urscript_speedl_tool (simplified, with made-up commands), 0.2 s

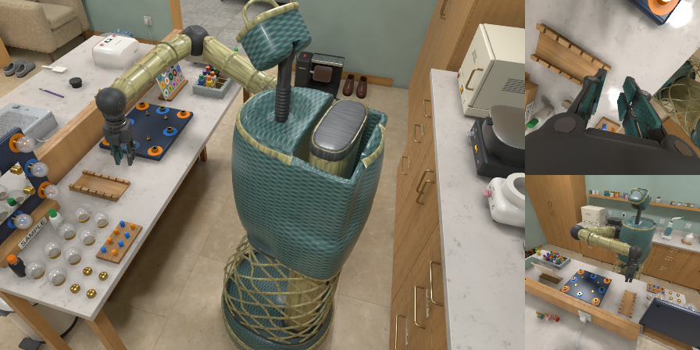R -468 873 969, -5 100 0, 100 5 -3, 30. Base. Camera 1015, 2 70 71, 100 -2 0

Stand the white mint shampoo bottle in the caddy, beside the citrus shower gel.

speedl(in_tool([-0.238, -0.184, 0.013, 0.01, 0.02, -0.07]), a=5)
rq_move(186)
set_base([0.000, 0.000, 0.00])
